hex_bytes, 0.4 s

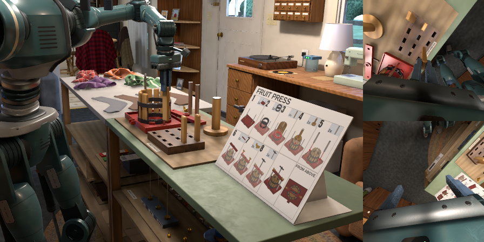R -193 0 951, 0 100 0, 24 0 97, 110. L -54 286 1431, 1 100 0, -71 0 -70, 11. Base. Camera 519, 0 28 96, 100 -1 0

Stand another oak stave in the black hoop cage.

8008008008008008000004335B87148067F849CFFF800800800
